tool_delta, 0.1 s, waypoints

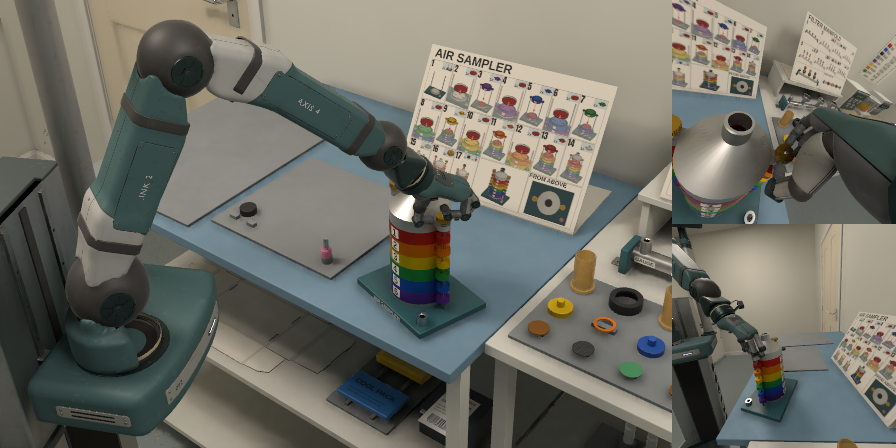R 131 885 1293, -4 98 21, 98 0 17, 19, tips 16 23 106, 17 70 107, 6 44 72. Base. Camera 1085, -3 56 83, 100 6 0

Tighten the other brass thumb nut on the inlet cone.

R499500500501495495501t500500500i500500501m500500502 B500500500
